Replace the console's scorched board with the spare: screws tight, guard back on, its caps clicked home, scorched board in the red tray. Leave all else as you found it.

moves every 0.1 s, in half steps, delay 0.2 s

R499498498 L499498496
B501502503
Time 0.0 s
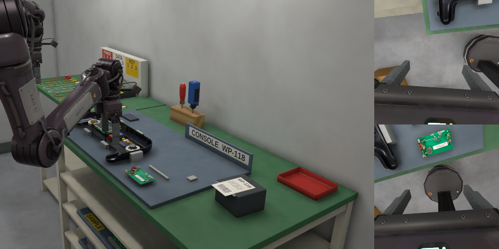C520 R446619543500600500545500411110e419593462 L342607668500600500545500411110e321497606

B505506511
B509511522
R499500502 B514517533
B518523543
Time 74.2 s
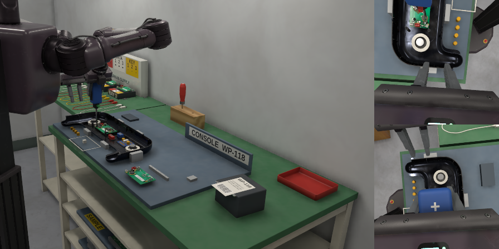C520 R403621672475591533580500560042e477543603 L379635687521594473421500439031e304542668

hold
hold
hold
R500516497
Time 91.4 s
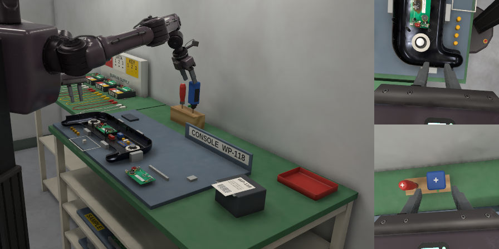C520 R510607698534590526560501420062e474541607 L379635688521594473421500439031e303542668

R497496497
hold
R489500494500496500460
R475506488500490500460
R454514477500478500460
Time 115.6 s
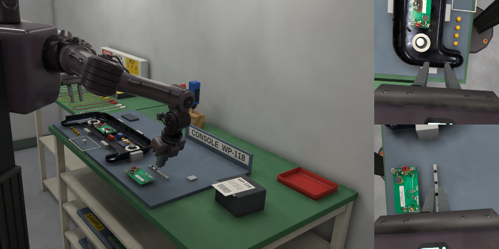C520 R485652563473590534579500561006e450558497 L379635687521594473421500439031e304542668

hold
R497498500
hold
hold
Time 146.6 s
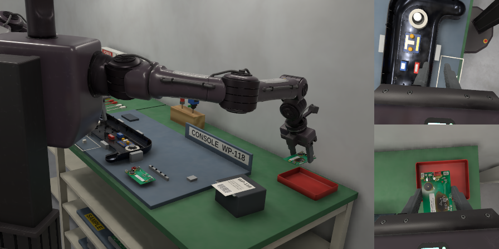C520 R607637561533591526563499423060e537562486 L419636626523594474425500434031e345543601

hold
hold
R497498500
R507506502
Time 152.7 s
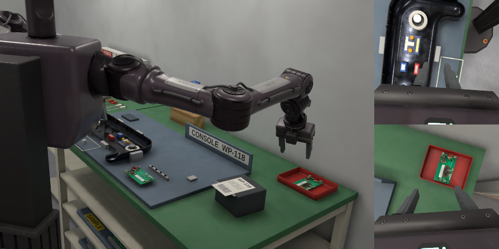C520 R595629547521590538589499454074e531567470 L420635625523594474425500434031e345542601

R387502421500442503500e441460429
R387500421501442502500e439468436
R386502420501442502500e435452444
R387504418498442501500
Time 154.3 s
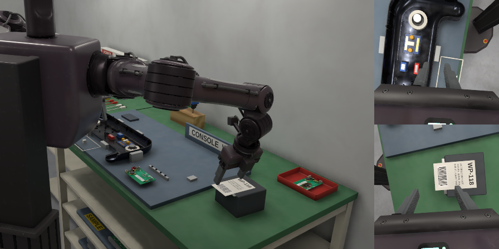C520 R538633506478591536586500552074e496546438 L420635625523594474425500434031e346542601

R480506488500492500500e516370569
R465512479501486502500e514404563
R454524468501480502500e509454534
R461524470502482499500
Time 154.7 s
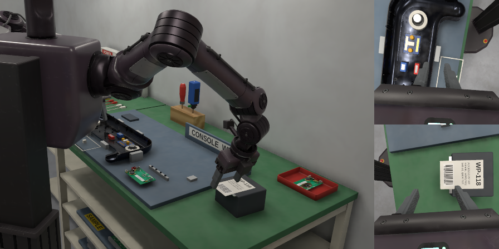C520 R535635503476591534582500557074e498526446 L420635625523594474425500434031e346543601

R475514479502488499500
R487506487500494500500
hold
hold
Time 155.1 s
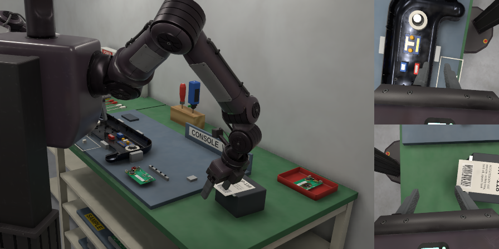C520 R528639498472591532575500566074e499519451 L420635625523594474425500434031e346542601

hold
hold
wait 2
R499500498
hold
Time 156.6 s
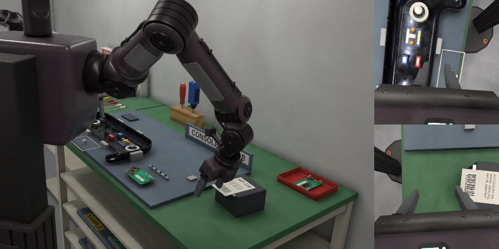C520 R522640504472591532575500566074e492519458 L415635632522594474425500434031e340543609

B537549492
B539550491
B539551491
B538550492
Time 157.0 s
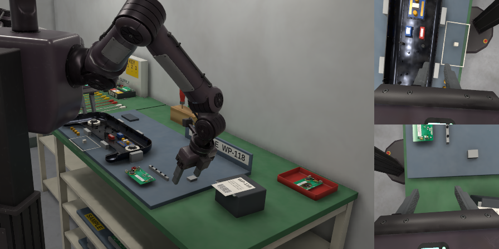C520 R505640521473591532577500564074e475519475 L401635651522594473423500436031e326543629

B536548492
B533544493
B529539494
B524532495
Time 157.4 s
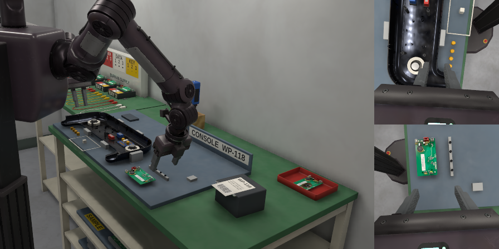C520 R487640540474591533579500562074e456519495 L387635673521594473421500438031e312542653

B519525496
B513517497
B506508498
hold
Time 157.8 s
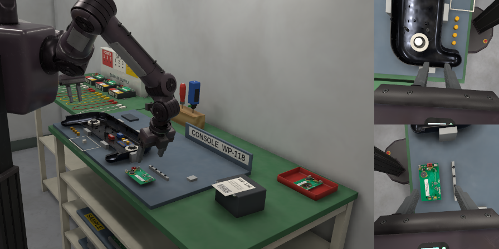C520 R475640553475591533580500560074e444519508 L377635688521594472420500439031e302542669

hold
hold
hold
hold
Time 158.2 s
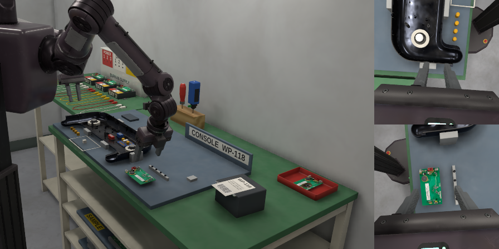C520 R474640554475591534580500560074e442519510 L377635689521594473420500440031e301542671

hold
hold
hold
hold
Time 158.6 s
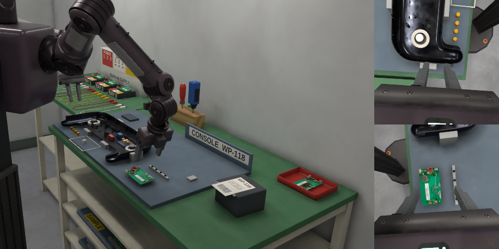C520 R474640555475591533580500560074e442519510 L377635690521594472420500440031e301542671

R496500498
R489510502
R477524505
R466544507500498500500
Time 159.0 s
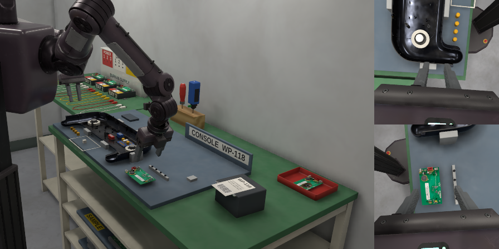C520 R474640554475591534580500560074e442519510 L377635689521594473420500440031e301542671

R460556510
R470554506
R484546501
R494534500
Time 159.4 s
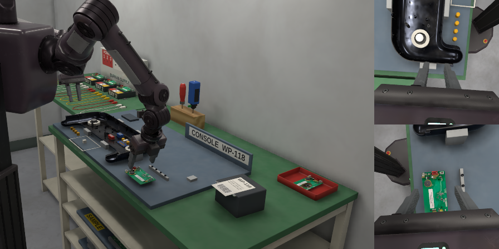C520 R469648556474591533579500561074e446524509 L377635690521594473420500440031e301542671

R499522499
R499510499
hold
hold
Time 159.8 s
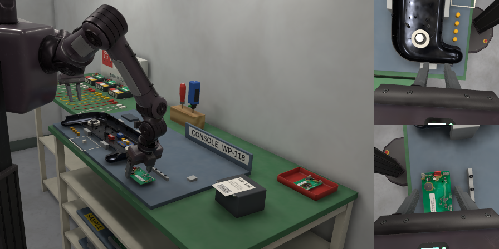C520 R466658556474591533579500561074e450529509 L377635690521594473420500440031e301542671

R497498497500500500482
hold
hold
hold
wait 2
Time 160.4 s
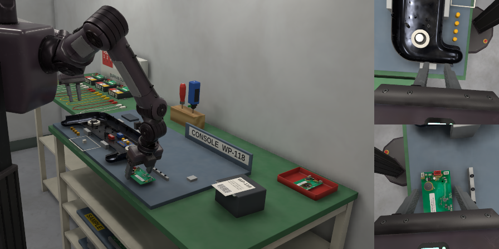C520 R466658556474591533579500561074e451529509 L377635690521594473420500440031e301542671

hold
hold
R497498500501500499495
hold
R499500499500500500500
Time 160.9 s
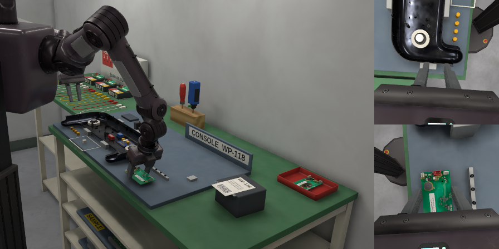C520 R466658556474591533579500561060e451529509 L377635690521594473420500440031e301542671

hold
hold
R499488499
R499474501
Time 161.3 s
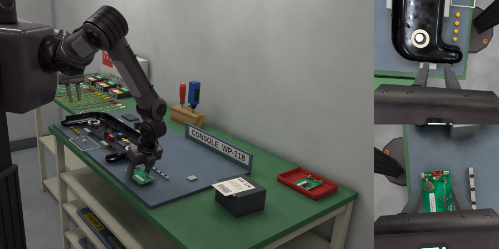C520 R466658556474591533579500561060e451529509 L377635690521594473420500440031e301542671

R499464517
R501462540e492494497
R506466571
R510472597
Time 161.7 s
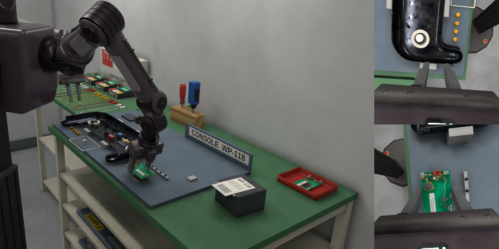C520 R467652559474591533579500561060e448526509 L377635689521594473420500440031e301542671

R506478606
R495482606
R468488606
R444492607e553548527
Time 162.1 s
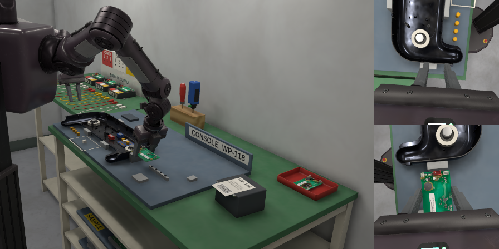C520 R468647581474591533579500561060e454530511 L377635690521594472420500440031e301542671

R431496608
R427498606
R427498606
R427498606
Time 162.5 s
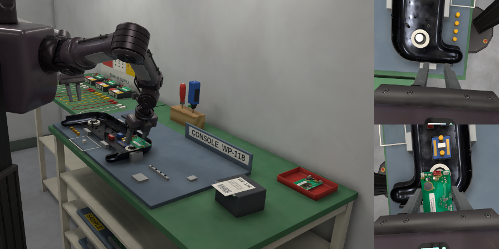C520 R456646605474591533579500561060e465539518 L377635689521594473420500440031e301542671

R427498606
R425496605
R425496605
R424498606
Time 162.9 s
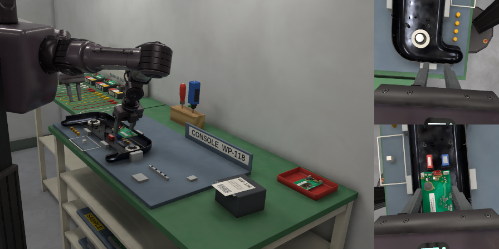C520 R442646626474591533579500561060e481554537 L377635690521594473420500440031e301542671

R424498606e504564646
R427498601
R437500588
R448508570
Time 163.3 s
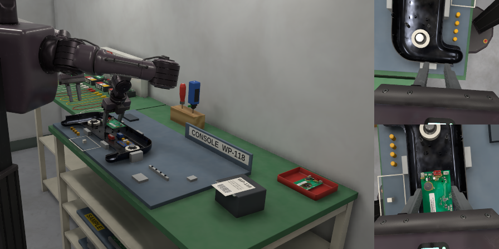C520 R424646653474591533579500561060e486570567 L377635690521594473420500440031e301542671

R466522543
R484534518
R493532504
R499522499
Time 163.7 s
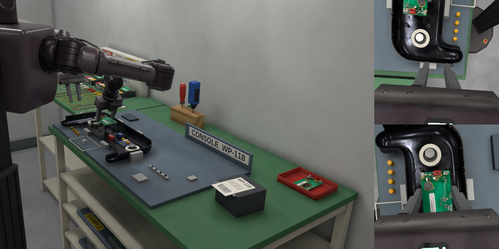C520 R415650667474591533579500561060e481577587 L377635690521594472420500440031e301542671

R499510499
hold
hold
hold
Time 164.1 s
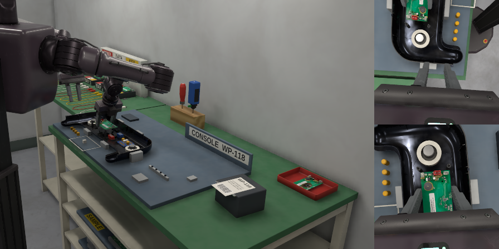C520 R414654667474591534579500561060e480580588 L377635690521594473420500440031e301542671

hold
R499508496
R497516497
R496516498500502500500
R496512498
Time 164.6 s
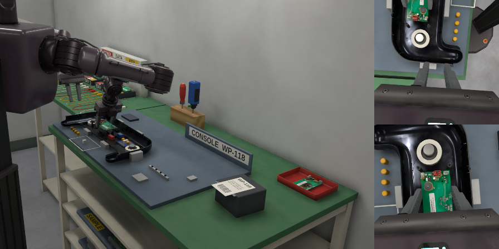C520 R414655667474591533579500561060e480580588 L377635690521594473420500440031e301542671

R497508497
hold
hold
hold
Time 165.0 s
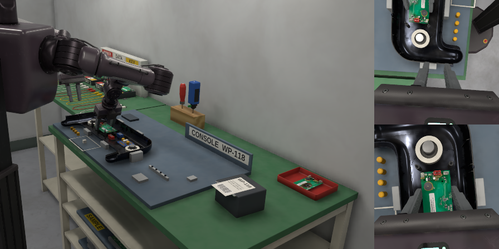C520 R414658667474591534580500560060e480582588 L377635690521594473420500440031e301542671

hold
hold
R500496500
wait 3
R496500498
R496502498
R497504497501498499500
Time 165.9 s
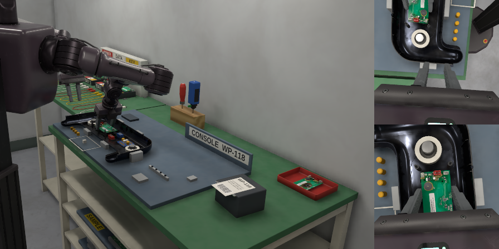C520 R414658667474591534580500560060e480581588 L377635690521594473420500440031e301542671

R499506499
R499504499500500500500
hold
hold
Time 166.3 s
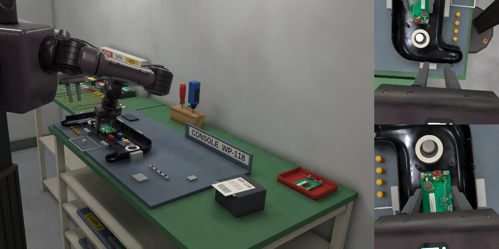C520 R414659667475591534579499561060e479582588 L377635690521594473420500440031e301542671

R499500499500500500510
hold
hold
hold
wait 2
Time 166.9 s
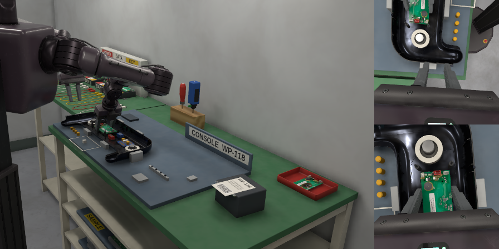C520 R414659667474591534579500561063e479582588 L377635690521594473420500440031e301542671

R497494497
R497488497
R499480499
R499472499
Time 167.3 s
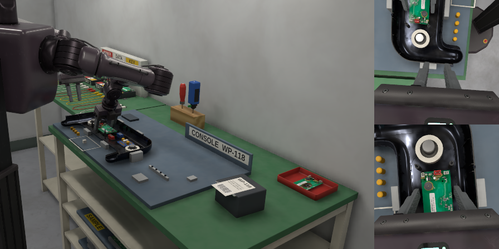C520 R414658667474591534579500561070e479582588 L377635690521594473420500440031e301542671

R499474499
hold
R499496499
hold
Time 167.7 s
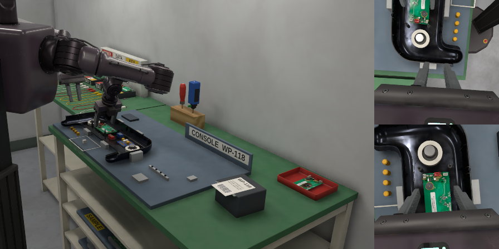C520 R414654667474590534579500561070e480580588 L377635690521594473420500440031e301542671

hold
R499488499500500500460
R499476496501500499460
R505464487501498499460e507480493
R517460471500492500500e514470476
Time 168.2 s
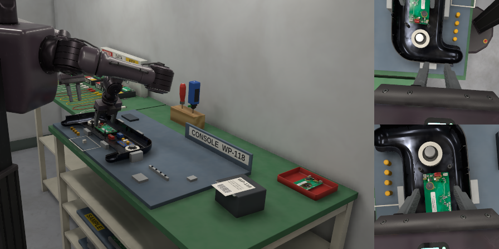C520 R414652667474591534579500561070e480580588 L377635690521594473420500440031e301542671

R536472439500482500460
R556488410500474500470
R565494394499468501500
R565498391499468501500
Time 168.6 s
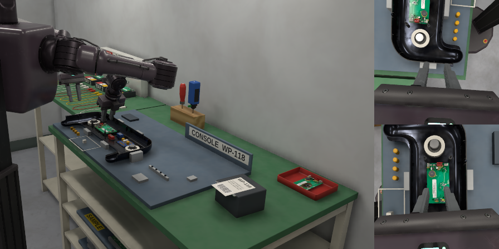C520 R420645658471590532573499568030e484574580 L377635690521594472420500440031e301542671

R566500395500468500500
R568500394499468499500
R565500394499468499500
R566500392500468500500
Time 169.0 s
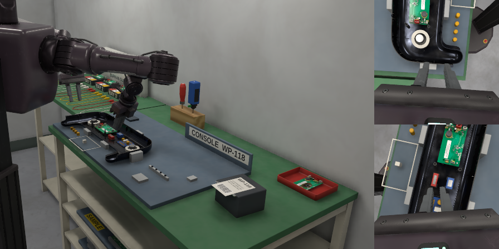C520 R436645634464590523554499584013e485563553 L377635689521594473420500440031e301542671

R566498392500468500500
R568498391500468500500e468462442
R568500394499468499500e472470455
R566502395499468499500e476472468
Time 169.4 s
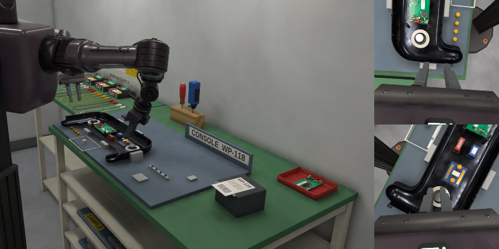C520 R451645610460591514532500595013e479551533 L377635689521594472420500440031e301542671

R566510395500468500500
R565516399500470500500
R556522410499474499500
R542524428499478499500
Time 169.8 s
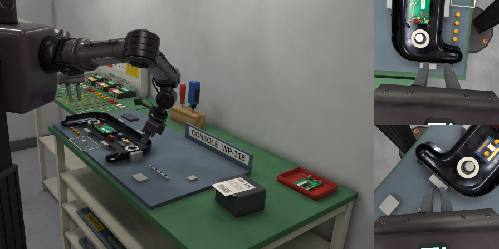C520 R467647586458590504509499600013e472544524 L377635690521594473420500440031e301542671

R526528457500486500500
R509534481500492500500
R502530493
R499520499
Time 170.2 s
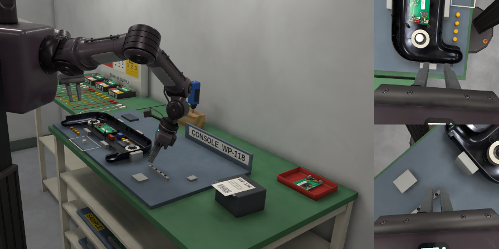C520 R475653573457590498495499600013e472541526 L377635690521594473420500440031e301542671

R499508499
hold
hold
R497500500
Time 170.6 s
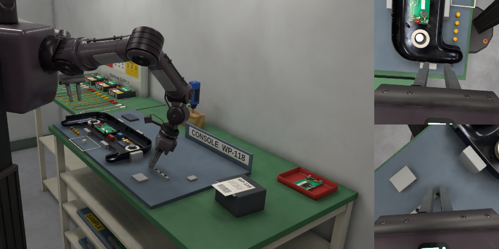C520 R476657573457590498494500600013e474543528 L377635690521594473420500440031e301542671

hold
hold
R497498497499500499487
hold
hold
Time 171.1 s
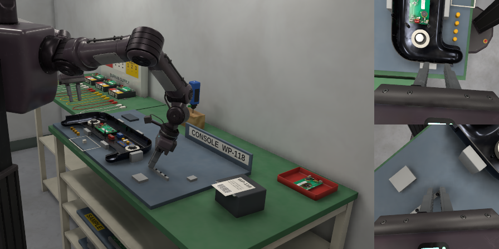C520 R476657573457590498494500600013e474543528 L377635690521594473420500440031e301542671

R497498500
hold
hold
hold
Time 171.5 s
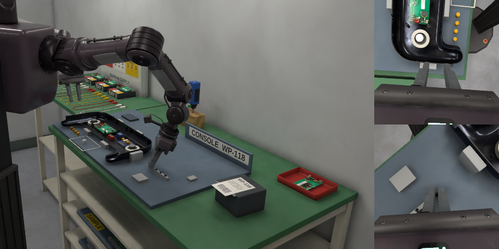C520 R476657573458591497494501600006e474543528 L377635690521594473420500440031e301542671

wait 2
R497488497
R496476501500502500500
R487464518501506499500
R473458539501512499500e491502484
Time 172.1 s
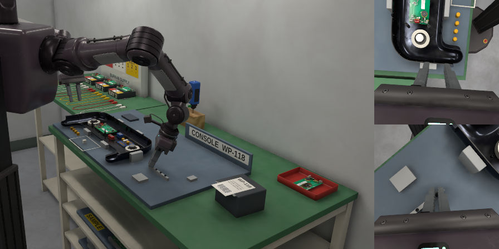C520 R476656573458591497494501600006e474542527 L377635690521594472420500440031e301542671

R453460570501522501500
R441468595501530501500
R435480606500534500500
R433488611500536500500
